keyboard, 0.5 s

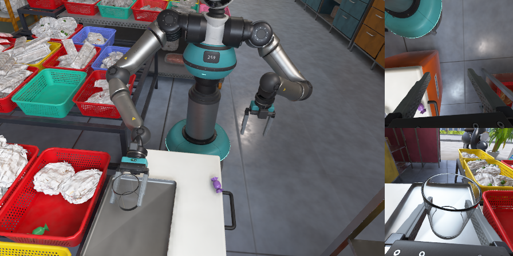R -143 682 455, -6 37 -93, -99 5 9, 73. L 305 635 773, 0 100 0, 100 0 -3, 80. Camera 831, 6 63 77, 100 -9 0

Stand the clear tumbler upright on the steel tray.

R> d14 f34 w2 q2 j2 x10
